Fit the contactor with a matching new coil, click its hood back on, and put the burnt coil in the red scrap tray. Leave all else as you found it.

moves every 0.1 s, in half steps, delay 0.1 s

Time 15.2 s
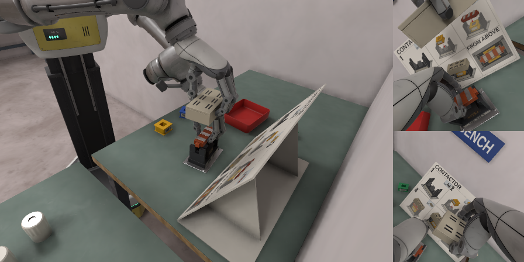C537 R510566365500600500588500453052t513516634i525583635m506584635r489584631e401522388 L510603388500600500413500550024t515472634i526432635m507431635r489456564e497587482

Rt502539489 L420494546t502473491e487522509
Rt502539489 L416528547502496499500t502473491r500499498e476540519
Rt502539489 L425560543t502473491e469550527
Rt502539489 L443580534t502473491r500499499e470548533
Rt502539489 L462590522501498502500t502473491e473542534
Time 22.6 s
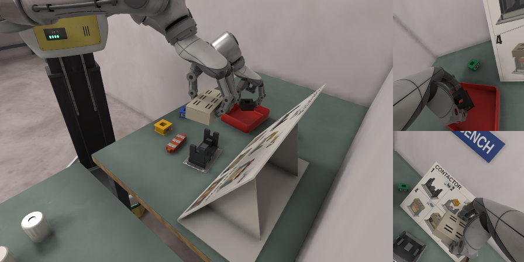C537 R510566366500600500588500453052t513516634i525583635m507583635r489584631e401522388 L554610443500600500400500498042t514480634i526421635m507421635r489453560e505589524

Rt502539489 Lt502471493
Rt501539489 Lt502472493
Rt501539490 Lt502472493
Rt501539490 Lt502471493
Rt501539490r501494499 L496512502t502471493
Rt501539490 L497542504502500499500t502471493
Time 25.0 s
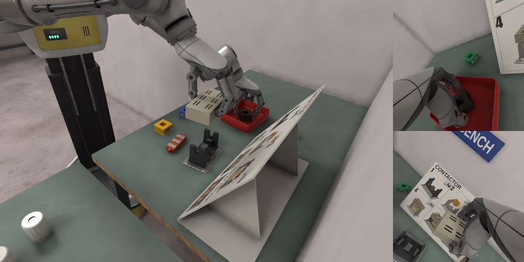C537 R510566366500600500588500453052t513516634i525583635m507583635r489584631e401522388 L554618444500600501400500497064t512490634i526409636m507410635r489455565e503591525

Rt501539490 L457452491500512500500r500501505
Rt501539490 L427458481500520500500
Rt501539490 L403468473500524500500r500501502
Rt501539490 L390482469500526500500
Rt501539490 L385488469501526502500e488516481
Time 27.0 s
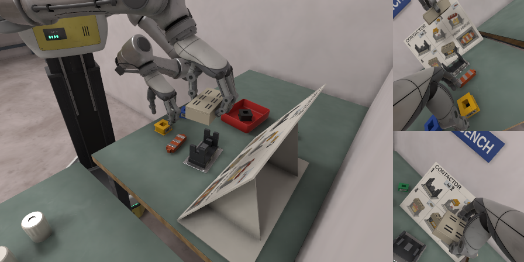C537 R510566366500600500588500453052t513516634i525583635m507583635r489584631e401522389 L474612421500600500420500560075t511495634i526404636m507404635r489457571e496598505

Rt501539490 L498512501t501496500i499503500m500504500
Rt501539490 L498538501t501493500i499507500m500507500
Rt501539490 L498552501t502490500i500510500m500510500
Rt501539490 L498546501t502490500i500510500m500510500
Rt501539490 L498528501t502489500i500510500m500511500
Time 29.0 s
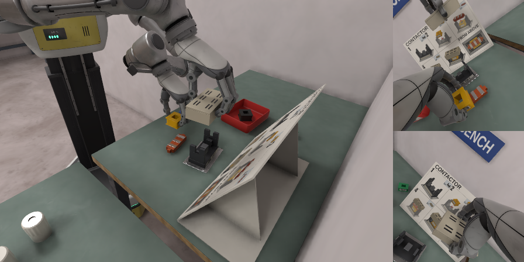C537 R510566365500600500588500453052t513515634i525583636m507583635r489584631e401522389 L491604406499600500416499555042t514479634i525421635m507421635r489455561e501589493

Rt502539489 L573474431499494498500t502472493r500499499e516458456
Rt502539490 L569494433499494498500t502472493e507470461
Rt502538490 L564516440497496499500t502472493e500482469
Rt502538490 L545532457497496499500t502472493e494496480
Rt502538490i498482497 L524542476t502472493e492508493
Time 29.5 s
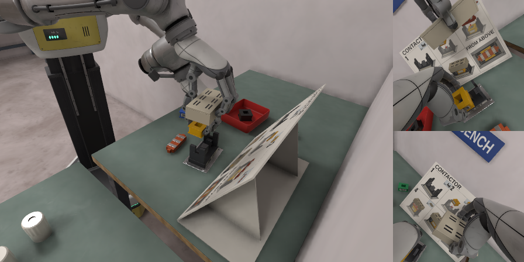C537 R510566365500600500588500453052t513515634i526583636m507583635r489584631e401522388 L509603389499600501414498551042t514479634i525421635m507421635r489454560e502582484

Rt502538490 L507536492498498496500t502472493e491512500
Rt502538490 Lt502472493
Rt502538490 Lt502472493
Rt502537490 L496498502t502472493
Rt502537490 Lt502472493
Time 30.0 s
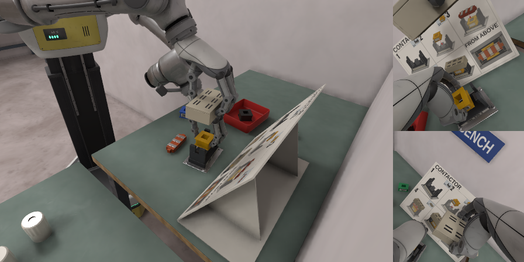C537 R510566365500600500588500453052t513515634i525583636m507583635r489584631e401522388 L511609387500600500413500550042t514479634i525421635m507421635r489454560e501584485

Rt502537491 Lt502472493
Rt502537490 Lt502472493
Rt502537491 L496498502500498500500t502472493
Rt502537491 L496502500503496501500t502472493
Rt502537491 L497508499t501472493
Rt502537491 L497512499t501472492
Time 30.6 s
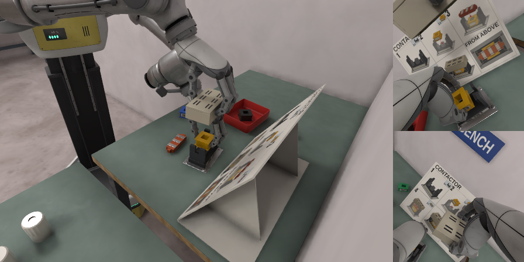C537 R510566366500600500588500453052t513515634i525583636m507583635r489584631e401522388 L511610387499600501413499549042t514479634i525421635m507421635r489454560e501584484

Rt502537491 L498520501502500499500t501472492
Rt502537491 L496524502t501472493
Rt502537491 L496526502t501472493
Rt502537491 L496524502t501472493
Rt502537491 L498516501t501472493
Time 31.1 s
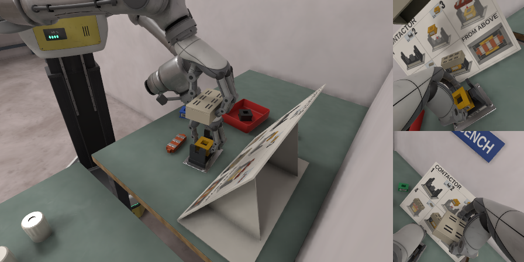C537 R510566365500600500588500453052t513515634i525583636m507583635r489584631e401522388 L511616387500600502413498548042t514479634i525421635m507421635r489454560e499586485

Rt502537491 Lt501472493
Rt502537491 Lt501472492
Rt502537491 Lt501472492
Rt502537491 Lt501472492
Rt502537491 L498496501t501472492
Rt502537491 L496486502t501472493
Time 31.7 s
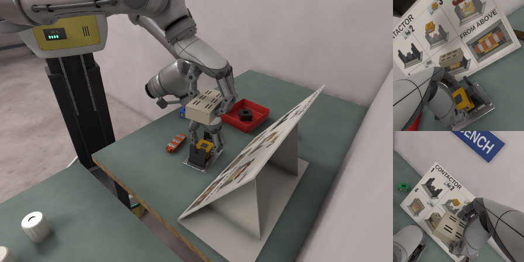C537 R510566366500600500588500453052t513515634i525583636m507583635r489584631e401522389 L511618387500600502413499548042t514479634i525421635m507421635r489454560e499587485

Rt502537491 L498470501t501472493
Rt502537491 L498452501t501472493
Rt502537491 L496452500t501472493
Rt502537491 L496468500t501472493e508482489
Rt502537491 L496486502t501472493
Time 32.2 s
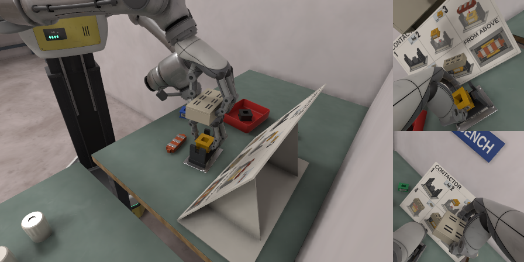C537 R510566366500600500588500453052t513515634i525583636m507583635r489584631e401522388 L511610387500600502413499549042t514479634i525421635m507421635r489454560e501584484

Rt502537491 L498492501t501472493
Rt502537491 Lt501472492
Rt502537491 Lt501472492
Rt502537491 Lt501472493
Rt502537491 Lt501472493
Rt502537491 Lt500472493
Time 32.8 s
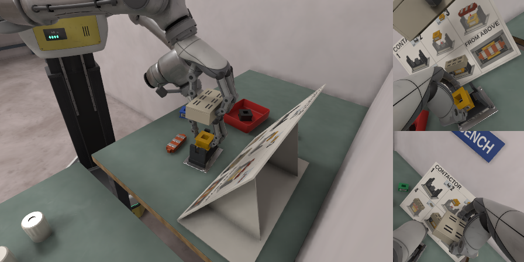C537 R510566365500600500588500453052t513515634i525583636m507583635r489584631e401522388 L511609387500600502413499548042t514479634i525421635m507421635r489454560e501583483

Rt502537491 L498500501499500498500t500472493
Rt502537491 L501506502497500495500t500472493
Rt502537491 L501514502496500493500t500472492
Rt502537491 L499518503t500472492
Rt502537491 L496522502t500472492
Rt502537491 L496532502t500472493
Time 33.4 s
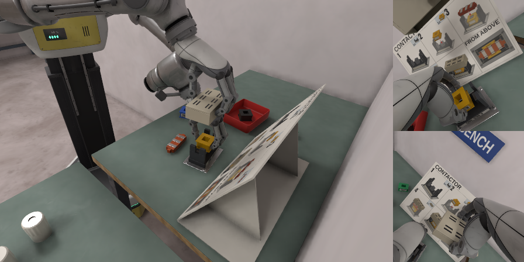C537 R510566366500600500588500453052t513515634i525583636m507583635r489584631e401522388 L511611387503600500413503549042t514479633i525421635m507421635r489454560e500585485

Rt502537491 L498542501t500473493
Rt502537491 L498544501501500502500t500473494i499515497
Rt502537491r499495499 L500526500t502472493
Rt502537491 L497506504t503471493
R493494504500500500500t502537491 Lt503469493i499512498m499512497
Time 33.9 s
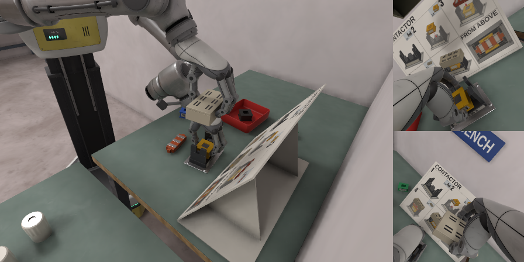C537 R510566365500600500588500453052t513515634i525583636m507583635r489584631e401522389 L512618387503600500413502549042t513481634i526422635m507422634r489454560e499588486

Rt502537491 Lt503470493
Rt502537491 Lt503470492
Rt502537491 Lt501485497i499507499m500507498
Rt502537491 Lt500501500i500501500m500501500
Rt502537491 L496502502i500499500m500499500
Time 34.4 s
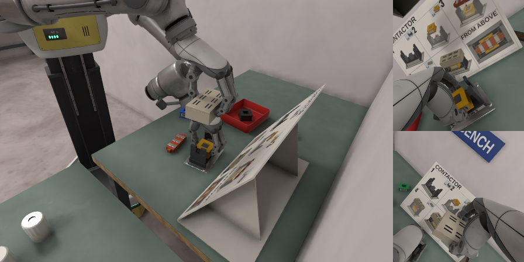C537 R510566366500600500588500453052t513515634i525583636m507583635r488584631e401522389 L511618387503600500413503549044t513481634i526421635m507421635r489454560e499588486

Rt502537491
Rt502537491 L496498502t500499500i500499500m500499500
Rt502537491 Lt500500499i500499500m500499500
Rt502537491 L498490501t499504500i500495500m500495500r500500501
Rt502537491 L498478501t499506500i500492500m500492500r500502505
Rt502537490 L498466501t499504500i500494500m500494500r500501506
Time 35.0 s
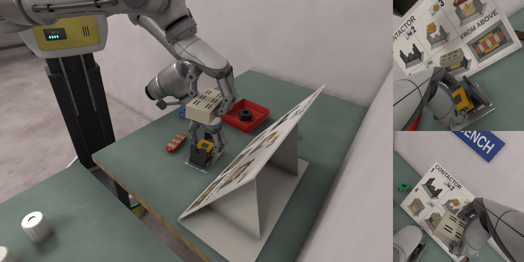C537 R510566366500600500588500453052t513515634i525583636m507583635r488584631e401522389 L511617387502600500413502549054t513486634i526416635m507415635r489454562e499587486

Rt502537490 L496460502t500501500r500501506
Rt502537490 L488458506t500499500r500501506
Rt502538490i499482496 L470460516r500501505e507488496
Rt502538490 L447472527501500502500
Rt502538490r501495499 L428490539
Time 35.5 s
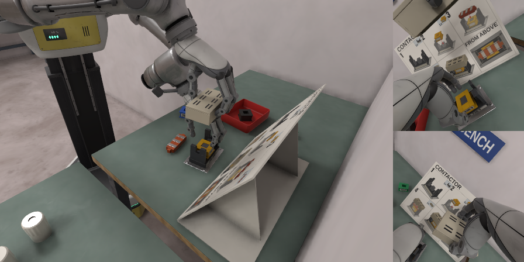C537 R510566366500600500588500453052t513515634i525583636m507583635r488584631e401522389 L506608390502600500413502548058t513486634i526413635m507412635r489456571e501585486

Rt502538490 L419508544499500503500
Rt502539489i498481496 L420520541
Rt502539489 L432524535501500502500
Rt502539489 L450526526
Rt502539489i499481496m499485495 L470520516502500504500
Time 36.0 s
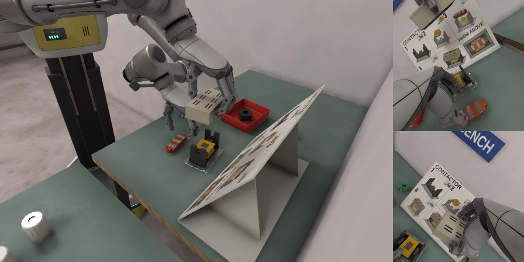C537 R510566366500600500588500453052t513516634i525583636m507583635r489584631e401522389 L489613399501600499413501549058t513486634i526413635m507412635r489456571e495594490

Rt502539489 L486510507
Rt502539489
Rt502539489
Rt502539489m500486496
Rt502539489 L496510502t501496500i500504500m500503500
Rt502539489 L499534503501500497500t501493500i500507500m500507500e498506510
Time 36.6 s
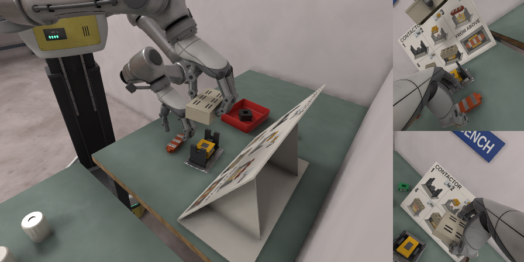C537 R510566366500600500588500453051t513515634i525583636m507583635r489584631e401522389 L488614400500600500412500548058t513486634i526413635m507412635r489456571e495595490

Rt502539489 L499546503t502490500i500510500m500510500e497508513
Rt502539489 L498542501t502489500i500511500m500511500
Rt502539489 L496526502t502490500i500511500m500511500
Rt502539490 L496512502t501491500i500511500m500511500
Rt502539490 Lt501491500i500505500m500505500
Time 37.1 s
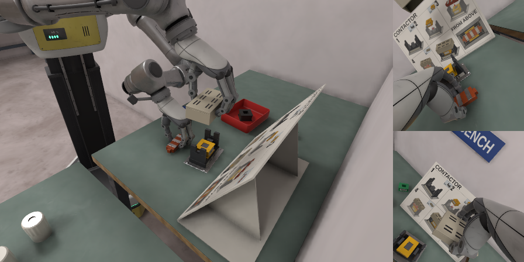C537 R510566366500600500588500453051t513515634i525583636m507583635r489584631e401522389 L488624400501600500412501548027t515472634i526429636m507429635r489456571e494597493

Rt502539490 Lt500498499i499502499m500501499
Rt502539490 Lt501486496i498507497m500505497r500500498
Rt502538490i498482496r499495499 Lt502477492i498512496m499511495r500500497
Rt502538490 Lt502474491i498514496m499512495r500500497
Rt502538490 L500482500t502473491i498515496m499513495r500500497
Rt503538490 L504456498498500501500t502474491r500500497
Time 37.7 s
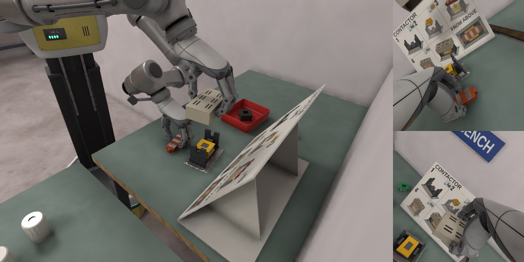C537 R510566366500600500588500453052t513515634i525583636m507583635r489584631e401522389 L488624400501600500412500548025t515470634i526430635m507429635r489456568e493597493

Rt503539490 L515428490496500502500t502474491r500500497
Rt503539490 L531412482496500502500t502474491r500499497e527460473
Rt503539490 L549408473495500503500t502474491r500499497e532450470
Rt502539490 L561416466495500503500t502474491r500499497e531446473
Rt502539490 L572434461494500501500t502474491r500499497
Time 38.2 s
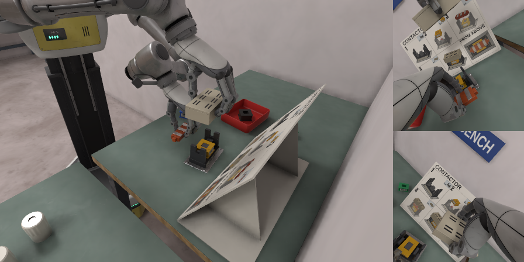C537 R510566366500600500588500453052t513515634i525583636m507583635r489584631e401522389 L496605396498600497413500548024t515470634i525430636m507430635r489455563e500588488

Rt502539490 L576458459494500501500t502474491
Rt502539490 L563490465t502474491r500499499
Rt502539490 L537522481496502500500t502474491
Rt502539490 L514532493t502474491i498515495
Rt502539490 L501520502497500499500t501474491
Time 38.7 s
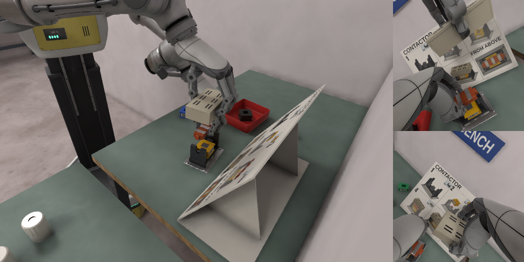C537 R510566365500600500588500453052t513515634i525583636m507583635r489584631e401522389 L511602387497600494413500549024t515470634i525430636m507430635r489454560e502583486

Rt502539490 L496504502t501474491
Rt502539490 Lt501474491
Rt502539490 Lt501474491
Rt502539490 Lt501474491
Rt502539490 Lt501474491
Rt502539490 L496498502t501474491m500512496
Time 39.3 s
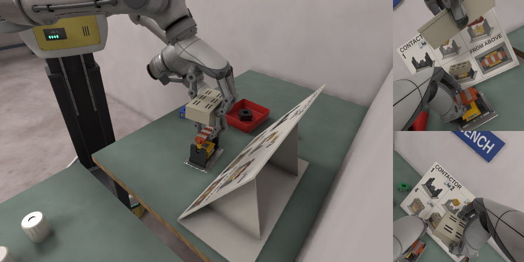C537 R510566366500600500588500453052t513515634i525583636m507583635r489584631e401522389 L511604387497600493413501549024t515470634i525430636m507430635r489454560e502584487

Rt502539490m499486496 L498500501496500500500t501474491
Rt502539490 L498506501496502500500t501474491
Rt502539490 L499510503t501474491
Rt502539490r501495500 L499510503t501474491m499513495
Rt502539489i499481496 L499506503t501474491
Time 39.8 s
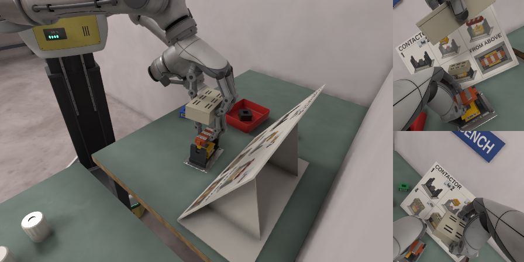C537 R510566366500600500588500453052t513515634i525583636m506583635r489584631e401522389 L512606388497600491413502550024t515470634i526430636m507430635r489454560e502586489

Rt502539489 L496506502t501474491
Rt502539489 L496510502502500499500t501474491
Rt502540489r500494499 L496518500507500496500t501474491
Rt502539489 L495524498512500494500t501474491
Rt502539490 L495522496512500492500t501474491
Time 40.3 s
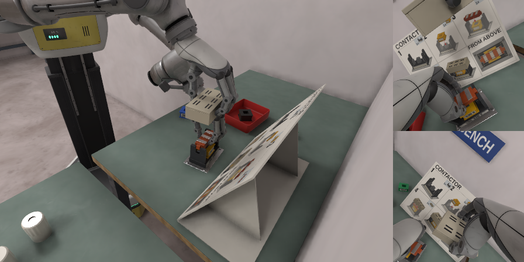C537 R510566366500600500588500453052t513515634i525583636m506583635r489583631e401522389 L511610388499600496413501550024t515470634i526430635m507430635r489454560e501586487

Rt502539490 L496510497t501474491
Rt502539490 L496502502502500499500t501474491
Rt502539490 L496500502t501473491
Rt502539490 Lt500473491m499512495
Rt502539490 Lt500486496i499507498m500506498
Rt502539490 Lt500500499i500500501m500501500
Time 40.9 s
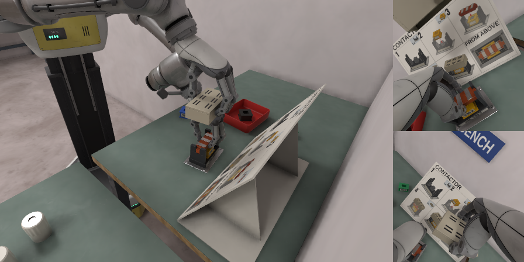C537 R510566366500600500588500453052t513515634i525583636m506583635r489583631e401522389 L511612387501600498413501550025t515471634i526430635m507430635r489454560e500586486

Rt502539490 L496498502t500501500i500499500m500499500
Rt502539490
Rt501539490 Lt500500501i500499499m500499500
Rt501539490 Lt500501500i500499500m500499500
Rt501539490 L496482502t499504500i500495500m500495500e507488496
Rt501539490 L498456505500504500500t499507500i500491500m500491500r500502505
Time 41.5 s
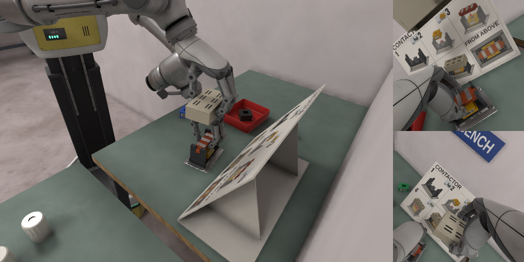C537 R510566366500600500588500453052t513515634i525583636m506583635r489583631e401522389 L511612387500600498413501550030t515474634i526428636m507428635r489454560e501586486

R495506512t501539490 L510444524500512500500t499509500i500489500m500489500r500501506
R497524529502502499500t501539490m500486496e501528502 L527452558500520500500t498510500i500489500m500489500r500501506
R497548547504502498500t501539490e500542496 L540474587502526499500i500492500m500492500r500501506
R499566559505502497500t501539490 L546492598502528499500
R497580560505502497500t501539490 L546508598503528501500r500501503
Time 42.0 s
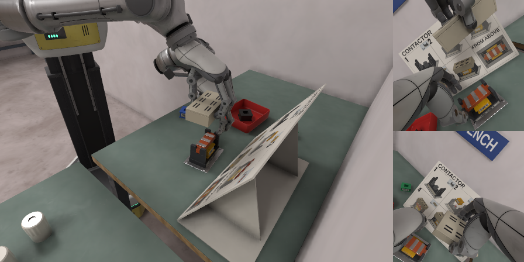C537 R510573372500600501588500452052t513515634i525583636m506583635r489583631e400528387 L517602400501600499422502562057t513486634i526413636m507413635r489456569e509580504

R499584559505502497500t501539490 L547516595501528502500
R499584555505502497500t501539490 L540526587501526502500r500500501
R500582552505502497500t501539490 L534532575502524499500
R496574540t501539490 L523528553502518499500
R495558525504500498500t501539490 L510514524
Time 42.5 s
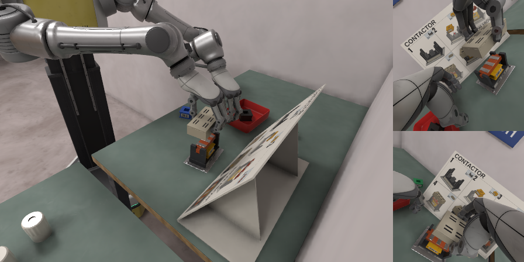C537 R511595386503600506587500451052t513515634i525583636m506583635r489583631e400540388 L528608422501600500438501579059t512487634i526412636m507412635r489457571e512577530

R495538512t501539490
R496518505t501539490 L495498498500500500500
Rt501538490 L496498500
Rt501538490i499482497
Rt501539490
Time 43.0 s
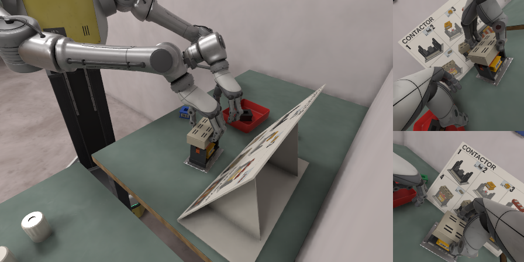C537 R511602388503600507587501451052t513515634i525583636m506583635r489583631e400543388 L529610423500600500440500580059t512487634i526412636m507412635r489456571e511577532

Rt501539490
Rt501538490
Rt501538490
R496496502t501538490
R499496503t501538490
Rt501538490r500495499
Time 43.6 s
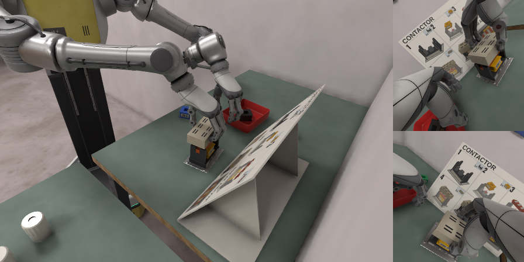C537 R511602388503600507587501451052t513515634i525583636m507583635r489583631e400543389 L529610423500600500440500580059t512487634i526412636m507412635r489456571e511577531

Rt501537490
R496496500t501537490
Rt501537490m500487496
Rt501538490
R498500496502502499500t501538490
R499504494503502496500t501537490
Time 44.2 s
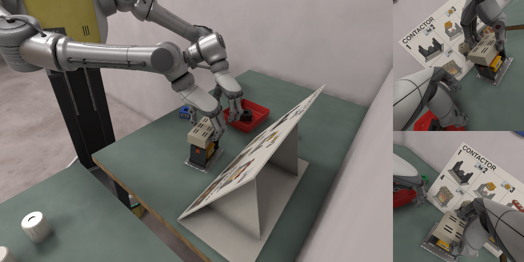C537 R511602388503600507587501451052t513515634i525583636m507583635r489584631e400543389 L529610423500600500440500580059t512487634i526412636m507412635r489456571e511577531

R500510496t501537490
R497512499t501537490
R497510504t501538490
R498506505t501538490
R498508505t501538490
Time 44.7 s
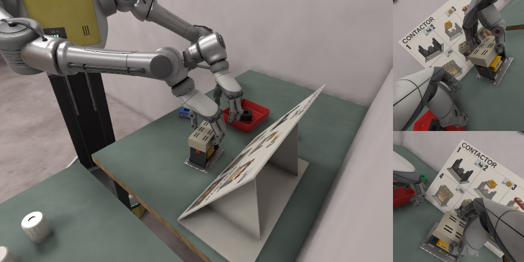C537 R512605388505600508587500450052t513515634i525583636m507583635r489584631e400545390 L529610423500600500440500580059t512487634i526412636m507412635r489456571e511577531

R497512504496500502500t501537490
R496520502493500504500t501537490
R497522504489500505500t501538490
R497516504t502538490
R496504502496500502500t502538490
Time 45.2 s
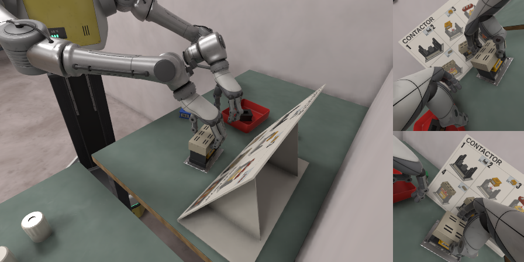C537 R512610388502600503587500450052t513515634i525583636m507583635r489584631e402546392 L529610423500600500440500580059t512487634i526412636m507412635r489456571e511577531

Rt502537490
Rt502537490
R496498500t502537490
R496508502t502538490
R496518502t502538490
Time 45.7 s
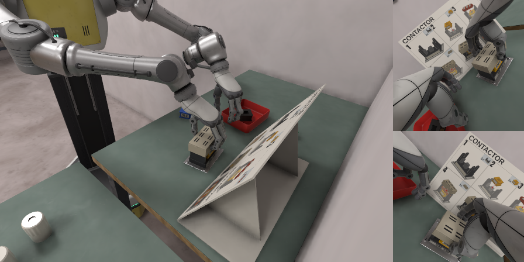C537 R512610388501600502587500450052t513515634i525583636m507583635r489584631e402546393 L529610423500600500440500580059t512487634i526412636m507412635r489456571e511577531

R496524502t502537490
R496530500t502537490 L498498501
R496530500t504538490i498480495m499487497
R496528500t504541488i498478494
R496518500t505545487i498476494m499485497
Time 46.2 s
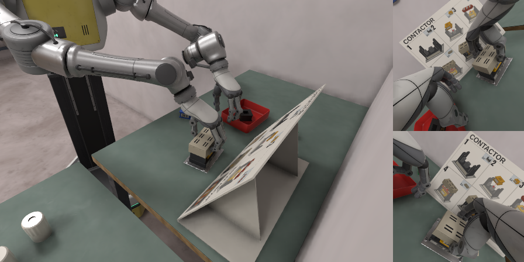C537 R512612388502600502587499450051t513515634i525583635m507583635r489583631e403547394 L529609424500600500440500580059t512487634i526412636m507412635r489456571e511577531

R496506500t505546486i498475494r500494500
R496496500t505546486
R496490500t505546485
R494490501t505545486i498477494
R494490501t505544487i498478495m500486497
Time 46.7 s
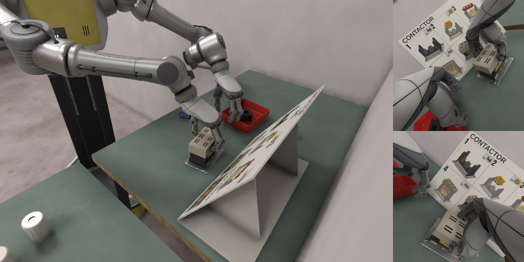C537 R512611388501600502587500450051t513515634i525582635m507583635r489583631e403546393 L529610423500600500440500580059t512487634i526412636m507412635r489456571e512577531

Rt504542488
Rt504541489i498479496m499487497
R496492502t503531494i498484497m499490498r500496499
R496494502t501511499i499495499m500497499r500498500
R496496502t500499500i501500500m501500500r500501500
R496498502i501501500m500501500
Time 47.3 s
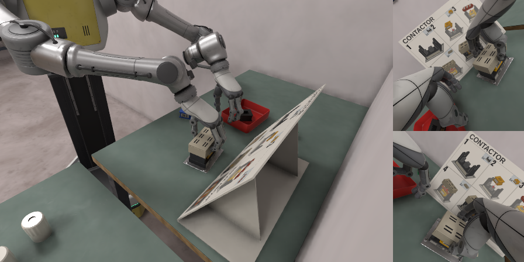C537 R512611388501600502587500450053t513514634i525583635m507583636r489584632e402546393 L529610423500600500440500580059t512487634i526412636m507412635r489456571e512576532

Rm500501500r500501500
Rt500500499i500501500m500501500r500501500
R495494503t500498500i500503500m500503500r500503500
R495476503t499495500i499507500m500506500r500506500
R495454498t499494500i499509500m500508500r500509500
R490436489t499494500i499510500m500510500r500510500e496476488
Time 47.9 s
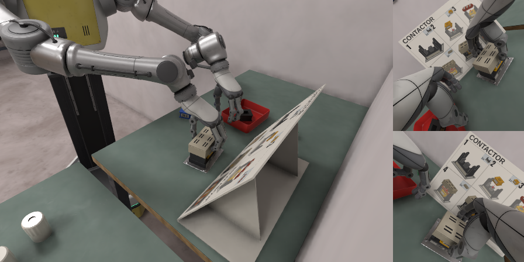C537 R512609388501600502587500450064t512509634i525589636m507589636r489589632e402544392 L529610423500600500440500580059t512487634i526412636m507412635r489456571e511576532

R483426480t499494500i500510500m500510500r500511500e490474480
R474428462t499495500i500507500m500508500
R469438453m500504500
R475462465
R488484486
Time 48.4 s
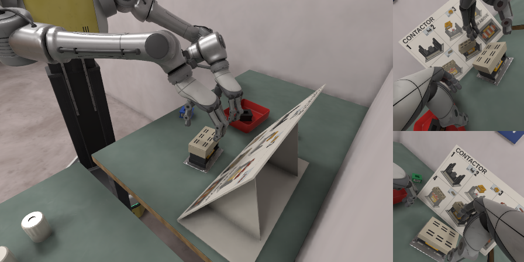C537 R507592380502600502587500450083t511502634i525601636m507601636r489601632e396537384 L529610423500600500440500580059t512487634i526412636m507412635r489456571e512577531

hold
hold
hold
hold
hold
